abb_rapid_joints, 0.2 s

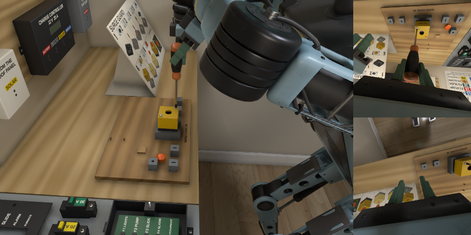R joints 129 59 -90 117 -82 95 -119, 446 -280 174, 0 0 -100, 5 100 0, 40. L joints 139 4 -88 103 79 -85 83, 465 -96 265, 51 -16 -84, 31 95 0, 32. Torso joints 385. Base. Camera 468 561 578, -1 -79 -62, -100 -1 2
T_ROB_R: MoveAbsJ [128.9,59.5,-90.4,117.5,-81.7,95.2,-118.8], vmax, fine, tool0;
T_ROB_R: g_MoveTo 40.3;
T_ROB_L: MoveAbsJ [139.5,3.9,-87.9,103.1,78.7,-84.5,83.4], vmax, fine, tool0;
T_ROB_L: g_MoveTo 32.3;
Set_torso [384.9];
Set_base [0.0,0.0,0.0];

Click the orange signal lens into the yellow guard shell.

T_ROB_R: MoveAbsJ [128.9,59.4,-90.4,117.4,-81.7,95.2,-118.8], vmax, fine, tool0;
T_ROB_L: MoveAbsJ [137.5,6.8,-86.8,104.7,78.3,-80.5,73.7], vmax, fine, tool0;
T_ROB_L: g_MoveTo 0.3;
Set_base [-0.1,-0.1,0.0];
